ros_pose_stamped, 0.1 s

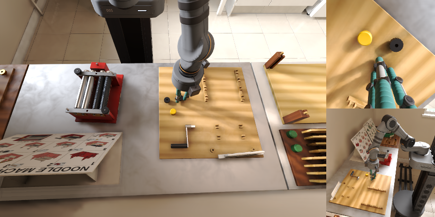R 469 260 31, 0 -1 -100, -19 -98 0, 24. Base. Camera 764 162 632, -37 3 -93, 3 100 2
pose: {position: {x: 0.4695, y: 0.2603, z: 0.0307}, orientation: {x: 0.996, y: -0.093, z: 0.001, w: 0.002}}
gripper: {position: 0.0242}
base: {forward: 0.0000, left: 0.0000, turn_left: 0.000}

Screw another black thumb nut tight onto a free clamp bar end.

pose: {position: {x: 0.4712, y: 0.2536, z: 0.0604}, orientation: {x: 0.997, y: -0.071, z: 0.002, w: 0.002}}
gripper: {position: 0.0200}
